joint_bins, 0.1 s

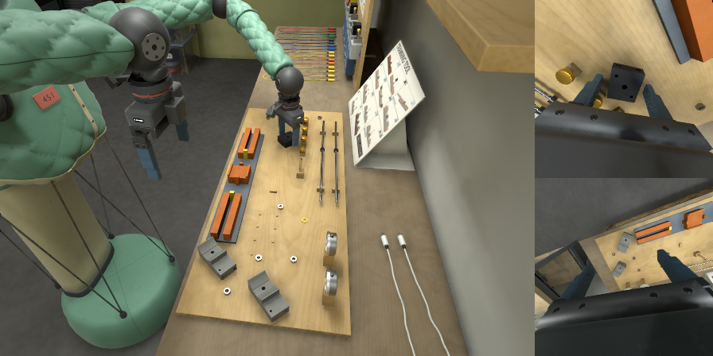R joints 146 54 -133 124 -63 79 -119, 599 -279 338, 0 0 -100, 9 100 0, 110. L joints 93 47 -106 103 88 -76 97, 774 226 36, 0 0 -100, -65 76 0, 72. Torso joints 674. Base. Camera 866 -743 720, -13 73 -67, 99 15 -3

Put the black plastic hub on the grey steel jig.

128 128 128 128 128 128 128 255 128 128 128 128 128 128 128 85 128 128 128 128
